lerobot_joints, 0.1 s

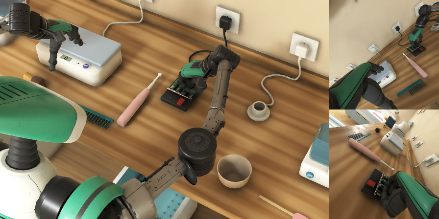R joints 111 23 -87 43 122 -79 -69, 696 -116 23, -1 1 -100, 5 100 1, 0, tips 17 40 105, 19 52 107, 6 44 69, -10 41 61, -22 40 55. L joints 119 47 -50 121 82 -115 65, 467 149 257, 0 1 -100, -100 0 0, 96, tips 15 12 123, 21 -106 124, 4 -106 125, -13 -107 122, -28 -104 102. Torso joints 87. Camera -298 -691 1296, 54 37 -76, 53 -85 -4
{"right_j1.pos": 110.8, "right_j2.pos": 23.0, "right_j3.pos": -86.5, "right_j4.pos": 43.4, "right_j5.pos": 122.4, "right_j6.pos": -78.5, "right_j7.pos": -69.3, "right_grip.pos": 0, "right_thumb_x.pos": 17.3, "right_thumb_y.pos": 40.2, "right_thumb_z.pos": 105.3, "right_index_x.pos": 19.4, "right_index_y.pos": 51.6, "right_index_z.pos": 107.2, "right_middle_x.pos": 6.4, "right_middle_y.pos": 44.2, "right_middle_z.pos": 68.5, "right_ring_x.pos": -9.7, "right_ring_y.pos": 41.3, "right_ring_z.pos": 60.8, "right_little_x.pos": -21.5, "right_little_y.pos": 39.9, "right_little_z.pos": 54.8, "left_j1.pos": 118.9, "left_j2.pos": 47.5, "left_j3.pos": -49.9, "left_j4.pos": 120.8, "left_j5.pos": 81.7, "left_j6.pos": -115.0, "left_j7.pos": 64.5, "left_grip.pos": 100, "left_thumb_x.pos": 15.1, "left_thumb_y.pos": 12.0, "left_thumb_z.pos": 123.1, "left_index_x.pos": 21.1, "left_index_y.pos": -105.7, "left_index_z.pos": 124.2, "left_middle_x.pos": 4.0, "left_middle_y.pos": -106.2, "left_middle_z.pos": 125.3, "left_ring_x.pos": -12.5, "left_ring_y.pos": -106.9, "left_ring_z.pos": 121.5, "left_little_x.pos": -28.1, "left_little_y.pos": -104.4, "left_little_z.pos": 102.2, "t1.pos": 86.7}

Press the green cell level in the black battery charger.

{"right_j1.pos": 110.8, "right_j2.pos": 22.9, "right_j3.pos": -86.5, "right_j4.pos": 43.1, "right_j5.pos": 122.3, "right_j6.pos": -78.8, "right_j7.pos": -69.3, "right_grip.pos": 0, "right_thumb_x.pos": 18.4, "right_thumb_y.pos": 45.7, "right_thumb_z.pos": 101.8, "right_index_x.pos": 20.5, "right_index_y.pos": 45.1, "right_index_z.pos": 103.7, "right_middle_x.pos": 6.4, "right_middle_y.pos": 44.2, "right_middle_z.pos": 65.5, "right_ring_x.pos": -9.7, "right_ring_y.pos": 42.3, "right_ring_z.pos": 57.8, "right_little_x.pos": -21.5, "right_little_y.pos": 40.9, "right_little_z.pos": 52.8, "left_j1.pos": 119.0, "left_j2.pos": 47.4, "left_j3.pos": -49.9, "left_j4.pos": 120.7, "left_j5.pos": 81.7, "left_j6.pos": -115.1, "left_j7.pos": 64.5, "left_grip.pos": 100, "left_thumb_x.pos": 15.1, "left_thumb_y.pos": 12.0, "left_thumb_z.pos": 123.1, "left_index_x.pos": 21.1, "left_index_y.pos": -105.7, "left_index_z.pos": 124.2, "left_middle_x.pos": 4.0, "left_middle_y.pos": -106.2, "left_middle_z.pos": 125.3, "left_ring_x.pos": -12.5, "left_ring_y.pos": -106.9, "left_ring_z.pos": 121.5, "left_little_x.pos": -28.1, "left_little_y.pos": -104.4, "left_little_z.pos": 102.2, "t1.pos": 86.4}
